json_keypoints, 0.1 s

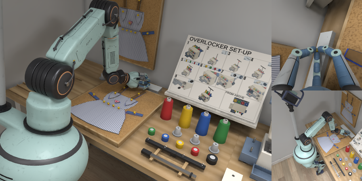R 613 -61 27, 82 -46 -34, -30 17 -94, 5, tips 0 -10 146, 9 6 146, -9 6 146. Base. Camera -525 -574 668, 78 40 -49, 50 -86 9
{"arm": {"points": [515.1, -5.4, 68.1, 617.0, -63.2, 39.3, 609.5, -58.9, 15.4], "thumb": [0.0, -9.9, 146.0], "index": [9.4, 6.1, 146.3], "middle": [-9.4, 5.7, 146.2]}, "base": [0.0, 0.0, 0.000]}

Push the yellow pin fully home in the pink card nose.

{"arm": {"points": [515.2, -5.5, 67.2, 616.3, -62.8, 35.8, 610.4, -59.5, 17.0], "thumb": [1.0, -3.9, 143.2], "index": [1.7, 1.2, 141.4], "middle": [-1.0, 0.9, 141.8]}, "base": [0.1, 0.0, 0.000]}
